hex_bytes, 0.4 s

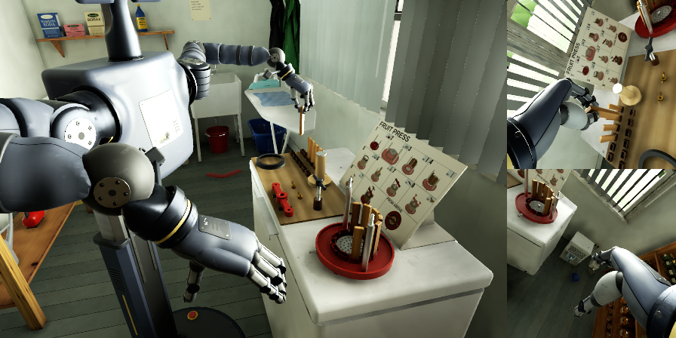R -45 341 301, 0 100 0, 99 0 16, 96, tips 15 -12 123, 21 106 124, 4 106 125, -13 107 122, -28 104 102. L 175 363 1187, 10 98 15, -84 1 54, 5, tips 15 -38 124, 23 -58 125, 6 -57 125, -10 -42 56, -22 -42 51. Base. Camera 667, -2 46 89, 100 5 0

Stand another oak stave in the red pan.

800800800800800800000800800800800800800800800800800800800800800800B515685CB8A5807B97FFF800800800800800800800800800800800800800800800800800800
